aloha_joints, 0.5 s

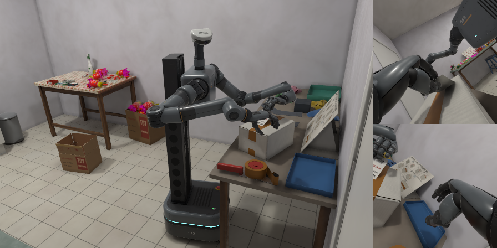R joints -51 67 51 139 98 -32 -13, 448 -369 243, 45 21 -87, 79 37 49, 52, tips 17 12 123, 27 81 125, 6 81 124, -16 81 121. L joints 39 16 -17 88 121 -95 -62, 451 -57 208, -45 -63 -63, 36 52 -77, 0, tips 20 -39 123, 24 -54 122, 6 -54 123, -16 -89 121. Torso joints 583. Base. Camera 383 -1630 820, -24 88 -40, 97 24 -5
[0.685, 0.287, -0.300, 1.530, 2.108, -1.664, -1.088, 0.00, 0.020, -0.039, 0.123, 0.024, -0.054, 0.122, 0.006, -0.054, 0.123, -0.016, -0.089, 0.121, -0.888, 1.172, 0.882, 2.421, 1.708, -0.565, -0.235, 0.54, 0.017, 0.012, 0.123, 0.027, 0.081, 0.125, 0.006, 0.081, 0.124, -0.016, 0.081, 0.121, 0.583, 0.000, 0.000, 0.000]

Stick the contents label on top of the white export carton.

[0.738, 0.341, -0.369, 1.616, 1.990, -1.654, -1.036, 0.54, 0.016, -0.004, 0.122, 0.027, -0.081, 0.124, 0.006, -0.076, 0.124, -0.018, -0.106, 0.121, -0.888, 1.171, 0.882, 2.421, 1.709, -0.566, -0.237, 0.54, 0.017, 0.012, 0.123, 0.027, 0.081, 0.124, 0.006, 0.080, 0.124, -0.015, 0.080, 0.121, 0.583, 0.000, 0.000, 0.000]
